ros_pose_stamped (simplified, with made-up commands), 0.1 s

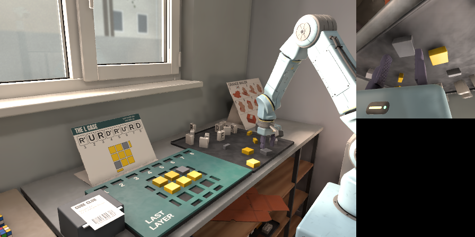R 457 -191 49, 0 -1 -100, 33 95 0, 48. Camera 40 817 445, 65 -71 -26, -73 -68 1
pose: {position: {x: 0.4566, y: -0.1906, z: 0.0488}, orientation: {x: 0.165, y: 0.986, z: -0.002, w: 0.003}}
gripper: {position: 0.0479}

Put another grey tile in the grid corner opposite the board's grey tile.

pose: {position: {x: 0.4567, y: -0.1904, z: 0.0464}, orientation: {x: 0.166, y: 0.986, z: -0.003, w: 0.002}}
